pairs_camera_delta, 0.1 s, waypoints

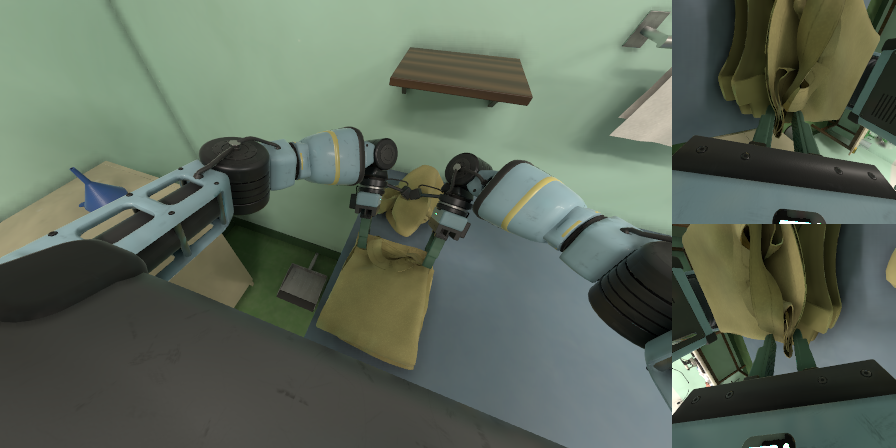R 213 84 522, -32 92 24, 25 -16 95, 24. L 68 43 556, -13 97 19, -25 15 -96, 24. Base. Head 20 52. Camera 519, 0 -62 -78

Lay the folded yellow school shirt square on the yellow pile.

R: position x=+7 y=-18 z=+3 rotation rx=-0.4 ry=+0.0 rz=+0.1 grip=+3 | L: position x=+5 y=-19 z=+5 rotation rx=-0.3 ry=-0.1 rz=+0.0 grip=+3 | base forward=+0 left=+0 turn_left=+0.0 | head pan=-0.1 tilt=-0.1
